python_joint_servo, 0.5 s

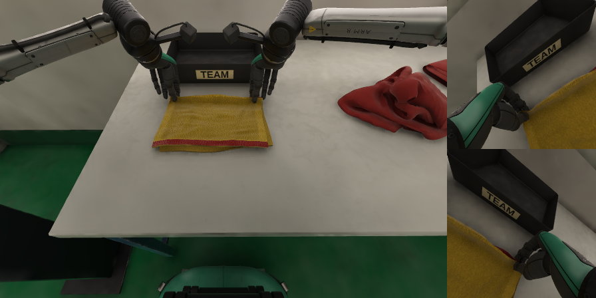R joints -60 147 72 89 -101 63 -119, 632 -92 826, -18 5 -98, 98 0 -18, 2, tips 16 35 125, 21 53 126, 6 51 126, -12 48 122, -28 49 109. L joints 102 42 -84 91 67 -74 52, 634 144 827, -17 -5 -98, -99 0 17, 0, tips 16 -37 124, 22 -51 126, 5 -51 125, -12 -47 122, -28 -49 109. Torso joints 130. Base. Head 0 38. Camera 205 0 1152, 58 0 -81, 0 -100 0
right.servo_j([-1.050, 2.559, 1.265, 1.552, -1.754, 1.103, -2.075])
right.gripper.move(0.002)
right.move_thumb(0.016, 0.035, 0.125)
right.move_index(0.021, 0.053, 0.126)
right.move_middle(0.006, 0.051, 0.126)
right.move_ring(-0.012, 0.048, 0.122)
right.move_little(-0.028, 0.049, 0.109)
left.servo_j([1.780, 0.733, -1.461, 1.589, 1.175, -1.294, 0.912])
left.gripper.move(0.000)
left.move_thumb(0.016, -0.037, 0.124)
left.move_index(0.022, -0.051, 0.126)
left.move_middle(0.005, -0.051, 0.125)
left.move_ring(-0.012, -0.047, 0.122)
left.move_little(-0.028, -0.049, 0.109)
torso.move(0.130)
base.move(0.000, 0.000, 0.000)
head.move(-0.001, 0.663)

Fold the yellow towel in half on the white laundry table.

right.servo_j([-1.050, 2.559, 1.265, 1.552, -1.754, 1.103, -2.076])
right.gripper.move(0.048)
right.move_thumb(0.015, 0.013, 0.124)
right.move_index(0.021, 0.078, 0.125)
right.move_middle(0.004, 0.079, 0.125)
right.move_ring(-0.013, 0.075, 0.122)
right.move_little(-0.028, 0.079, 0.109)
left.gripper.move(0.049)
left.move_thumb(0.015, -0.013, 0.124)
left.move_index(0.021, -0.079, 0.125)
left.move_middle(0.004, -0.078, 0.125)
left.move_ring(-0.014, -0.077, 0.122)
left.move_little(-0.029, -0.077, 0.110)
